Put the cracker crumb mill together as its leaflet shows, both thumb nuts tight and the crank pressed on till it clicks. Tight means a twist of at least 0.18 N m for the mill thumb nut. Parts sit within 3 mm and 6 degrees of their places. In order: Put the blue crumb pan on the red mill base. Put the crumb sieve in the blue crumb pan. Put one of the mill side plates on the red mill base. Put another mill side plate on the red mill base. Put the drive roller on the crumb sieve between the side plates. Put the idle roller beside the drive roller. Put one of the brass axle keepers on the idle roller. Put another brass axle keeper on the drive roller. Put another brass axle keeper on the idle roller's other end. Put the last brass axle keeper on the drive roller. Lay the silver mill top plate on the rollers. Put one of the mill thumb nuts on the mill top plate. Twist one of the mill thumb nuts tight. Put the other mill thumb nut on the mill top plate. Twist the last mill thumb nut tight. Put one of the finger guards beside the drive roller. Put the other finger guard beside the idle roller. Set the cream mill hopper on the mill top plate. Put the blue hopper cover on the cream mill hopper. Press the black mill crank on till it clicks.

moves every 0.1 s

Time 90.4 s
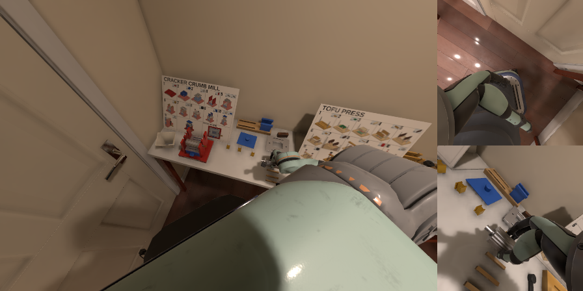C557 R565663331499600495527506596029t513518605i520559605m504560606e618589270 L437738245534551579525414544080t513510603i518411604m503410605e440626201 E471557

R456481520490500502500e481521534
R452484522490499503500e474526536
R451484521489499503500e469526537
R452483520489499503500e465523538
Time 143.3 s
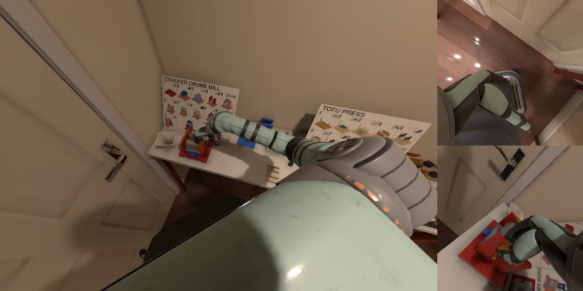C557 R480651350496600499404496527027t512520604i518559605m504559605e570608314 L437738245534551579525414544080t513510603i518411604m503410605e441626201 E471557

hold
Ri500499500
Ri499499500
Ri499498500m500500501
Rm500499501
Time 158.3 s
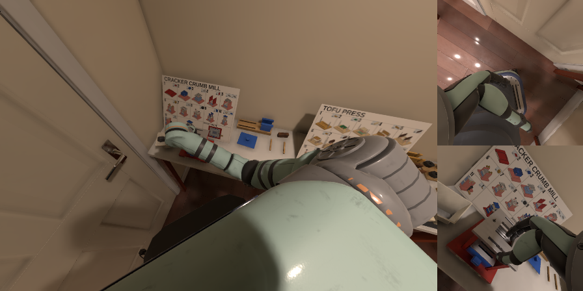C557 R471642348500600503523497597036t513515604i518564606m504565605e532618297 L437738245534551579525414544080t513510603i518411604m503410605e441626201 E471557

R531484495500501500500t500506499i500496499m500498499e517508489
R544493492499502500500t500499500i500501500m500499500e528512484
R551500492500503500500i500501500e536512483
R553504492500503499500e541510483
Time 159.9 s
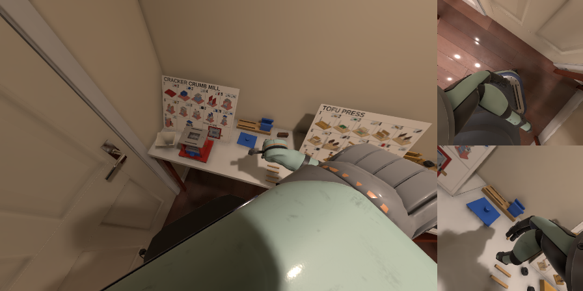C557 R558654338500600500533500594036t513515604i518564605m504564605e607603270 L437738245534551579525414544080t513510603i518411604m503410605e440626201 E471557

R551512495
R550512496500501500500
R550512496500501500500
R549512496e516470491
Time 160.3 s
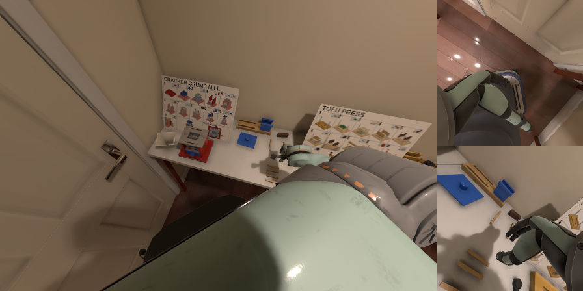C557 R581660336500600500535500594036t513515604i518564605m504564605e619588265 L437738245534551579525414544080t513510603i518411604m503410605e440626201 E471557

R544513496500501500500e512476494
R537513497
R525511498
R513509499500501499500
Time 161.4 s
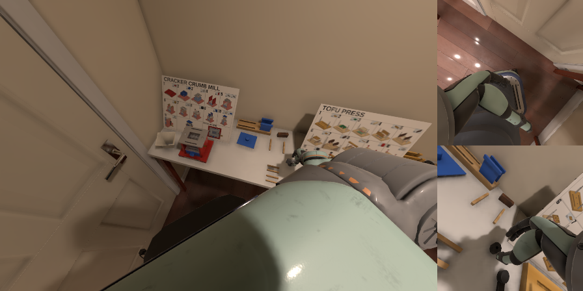C557 R597667335500600500536500593036t513515604i518564605m504564605e622581262 L437738245534551579525414544080t513510603i518411604m503410605e440626201 E471557

R497498501
R497499501
hold
hold
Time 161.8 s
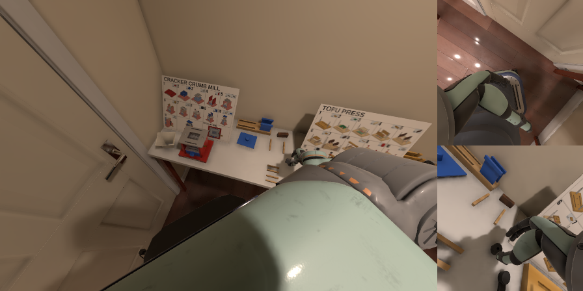C557 R596667335500600500536500593036t513515604i518564605m504564605e622581262 L437738245534551579525414544080t513510603i518411604m503410605e440626201 E471557

R500503500
R500509500500501500500
R499513501
R499516501
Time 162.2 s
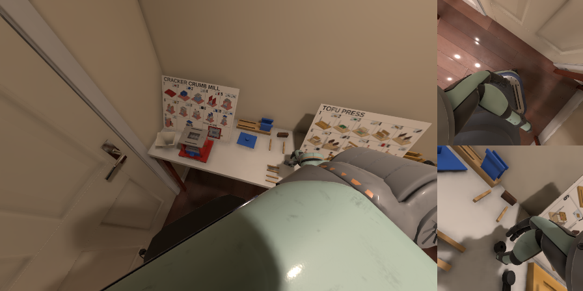C557 R596673335500600500537500593036t513515604i518564605m504564605e621585262 L437738245534551579525414544080t513510603i518411604m503410605e440626201 E471557

R499515500
R499511500
R499505500
hold
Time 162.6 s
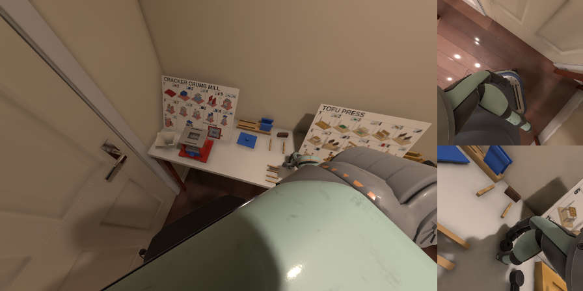C557 R596677335500600500537500593036t513515604i518564605m504564605e618589262 L437738245534551579525414544080t513510603i518411604m503410605e440626201 E471557

hold
Rt500503500i500497500m500498500
Rt500505500i500495500m500495500
Ri500495500
Rt500504500i500495500m500495500
Rt500504500i500495500m500495500
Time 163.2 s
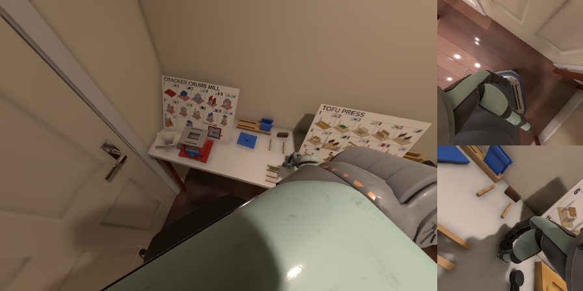C557 R596677335500600500537500593026t513519604i518558605m504559605e618589262 L437738245534551579525414544080t513510603i518411604m503410605e440626201 E471557

Rt500504500i500495500m500495500
Rt500504500i500495500m500495500
Rt500499500i500499500m500495500
Rt500504499i500497499m500500499
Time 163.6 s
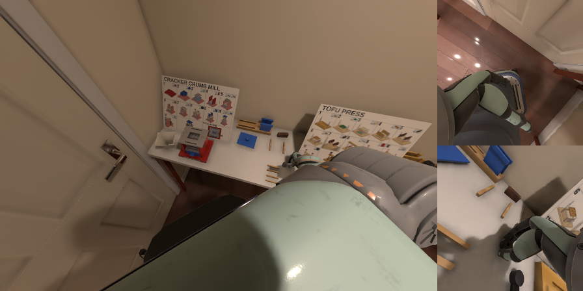C557 R596677335500600500537500593020t513521605i518554606m504554606e618589262 L437738245534551579525414544080t513510603i518411604m503410605e440626201 E471557

Rt501511497i499494498m500499499
Rt501516495i499491497m500498498
Rt501514496
Rt500510498i500492498m500496499
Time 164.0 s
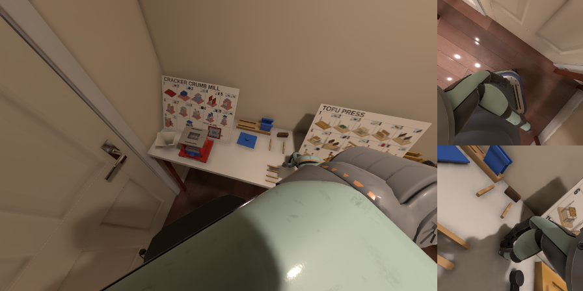C557 R596677335500600500537500593018t513524604i518554605m504555605e618589262 L437738245534551579525414544080t513510603i518411604m503410605e440626201 E471557

hold
hold
Ri499493498
hold
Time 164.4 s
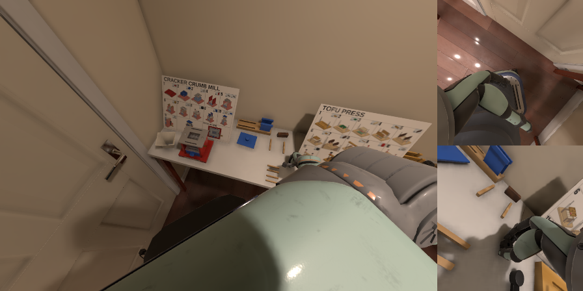C557 R596677335500600500537500593018t513523604i518553605m503554605e618589262 L437738245534551579525414544080t513510603i518411604m503410605e440626201 E471557

R499498500
R498493500
R495488501500498500500e505491505
R487485503500493500500
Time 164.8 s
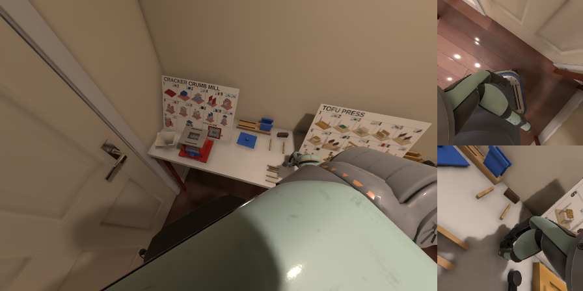C557 R596675335500600500536500593018t513523604i517553605m503554605e620587263 L437738245534551579525414544080t513510603i518411604m503410605e440626201 E471557

R480484504499488500500
R475484506499485500500
R471486507500483500500t501511497
R469487507500482500500
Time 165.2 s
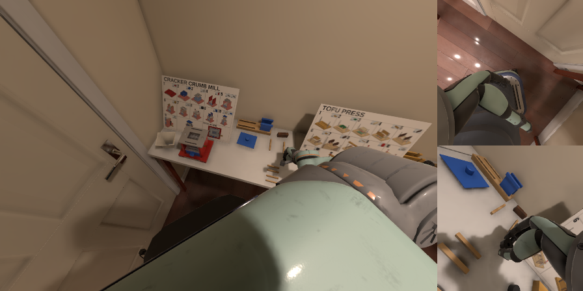C557 R585668337500600500515500599018t513523604i517553605m503554605e622582268 L437738245534551579525414544080t513510603i518411604m503410605e440626201 E471557

R469487507500482501500t501513496i500492497
R470488506500482501500t501514496i500491497m500495498
R470488506500482500500t501516495i500490497
R469488507500483500500
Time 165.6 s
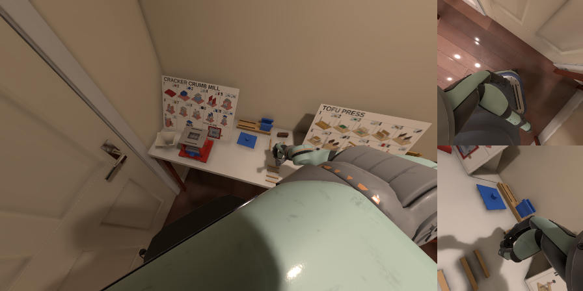C557 R572664340501600500487500599017t513523604i518553605m503554605e622578277 L437738245534551579525414544080t513510603i518411604m503410605e440626201 E471557

R469488507500483500500
R469488507500482500500e496489529
R469488506499482501500
R469489507499482501500
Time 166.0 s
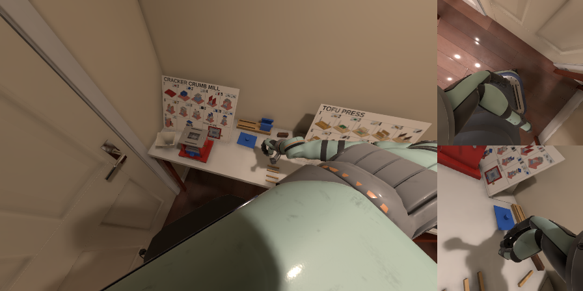C557 R559659343500600500461500592017t513524604i518553605m503554605e620574289 L437738245534551579525414544080t513510603i518411604m503410605e440626201 E471557

R469489507500482500500
R469488506500483500500
R468488506499483501500
R468488506499482501500
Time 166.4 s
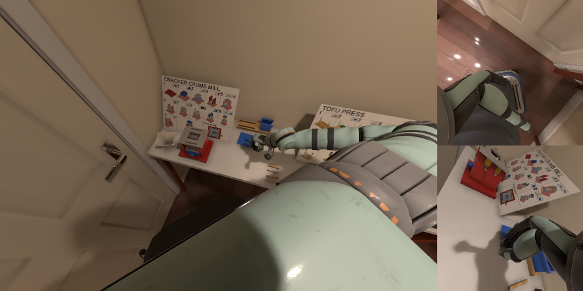C557 R545655345500600500437500578017t513524604i518553605m503554605e616572301 L437738245534551579525414544080t513510603i518411604m503410605e440626201 E471557

R468489506500482500500
R468489506500482500500
R468489506499482501500
R468489506499482501500
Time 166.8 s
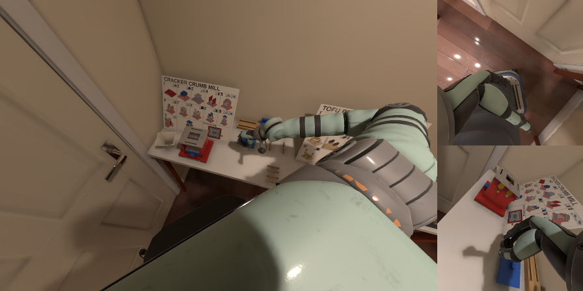C557 R531651348500600500418500558017t513524604i518553605m503554605e609569313 L437738245534551579525414544080t513510603i518411604m503410605e440626201 E471557

R468488506500483500500
R468489506500483500500
R468489505500482500500
R468489505500482500500
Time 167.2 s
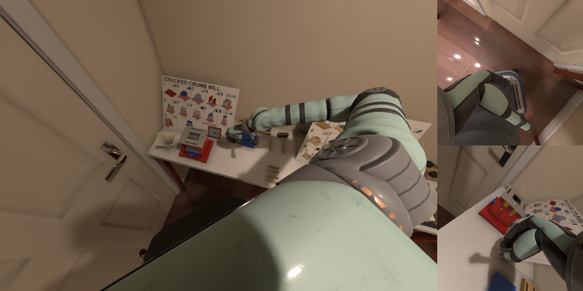C557 R517647351500600500406500533017t513524604i518553605m503554605e600567324 L437738245534551579525414545080t513510603i518411604m503410605e440626201 E471557

R468489505500482500500
R468490505500482500500
R468490505499483500500
R468490505499483500500
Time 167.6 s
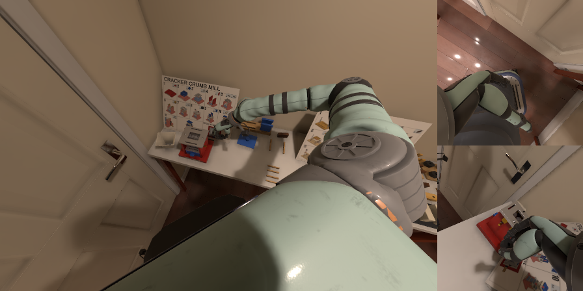C557 R503643353501600500400501507017t513524604i518553605m503554605e588567332 L437738245534551579525414545080t513510603i518411604m503410605e441626201 E471557

R468491505500482500500
R468491505501482501500
R468491505500483501500
R469492504500483500500
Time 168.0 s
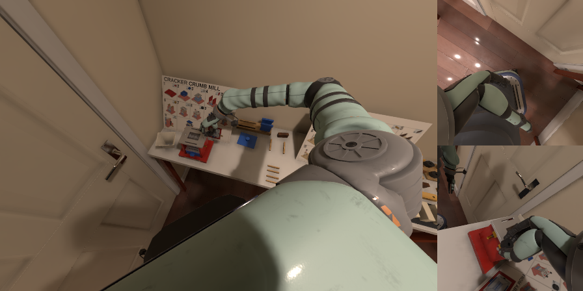C557 R489640356500600500402500479017t513524604i518553605m503554605e574571337 L437738245534551579525414545080t513510603i518411604m503410605e441626201 E471557

R469492504501483500500
R468493504501482500500t500514496m501494498
R468494505500482500500
R468495505500483500500
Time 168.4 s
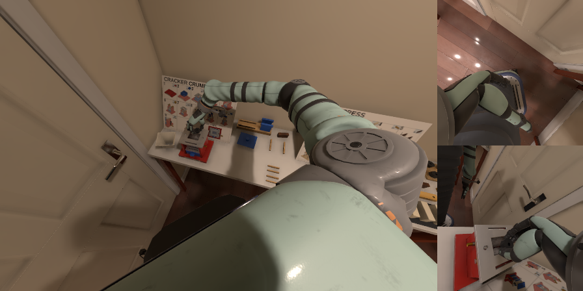C557 R475637358500600499412500453017t513524604i518553605m504554605e556574340 L437738245534551579525414545080t513510603i518411604m503410605e441626201 E471557

R469497504501483500500
R472501504501484500500
R475504503501487500500
R483505501501491500500
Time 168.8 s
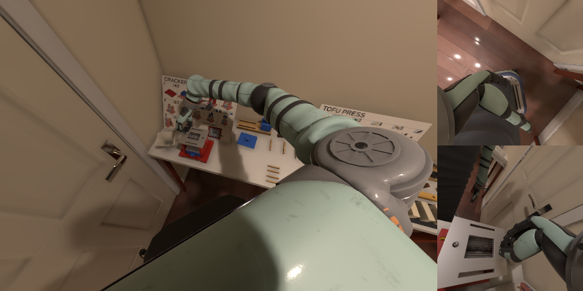C557 R462638360500600499426499433017t512524604i518552605m504554605e535576338 L437738245534551579525414545080t513510603i518411604m503410605e441626201 E471557

R492506500501495500500
R498504500
Rt501510498i499494498m500495498
hold
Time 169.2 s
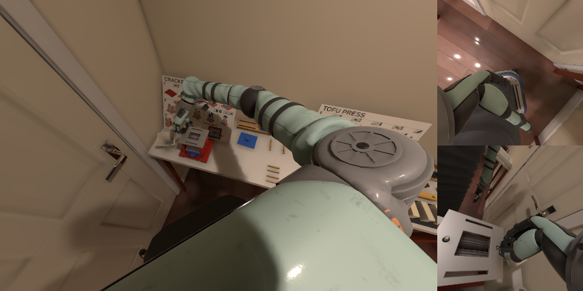C557 R460640360500600500429500430017t512523604i518552605m504554605e529577337 L437738245534551579525414544080t513510603i518411604m503410605e441626201 E471557

hold
hold
R500499499
R501500499500499500500
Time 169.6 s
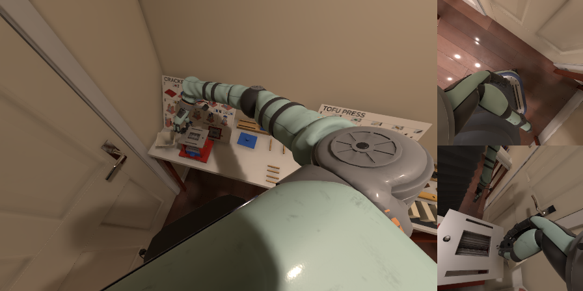C557 R460640361500600500429500430017t512523605i518552605m503554605e529577336 L437738245534551579525414544080t513510603i518411604m503410605e441626201 E471557

R502501498500497500500
R502502498499496500500
R502503498499496499500
R501503498
